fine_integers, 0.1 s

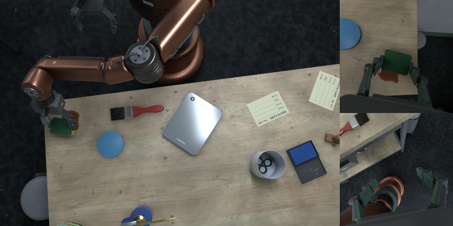R 391 -58 119, 24 14 -96, 51 -86 0, 126. L 778 47 43, 31 19 -93, 51 -86 0, 80. Camera 643 500 1159, -14 -12 -98, -60 80 -1
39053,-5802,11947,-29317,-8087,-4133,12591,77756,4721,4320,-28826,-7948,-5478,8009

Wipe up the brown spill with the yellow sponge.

39019,-5786,11921,-29319,-8086,-4125,12590,76135,3808,2656,-28811,-7939,-5507,7878
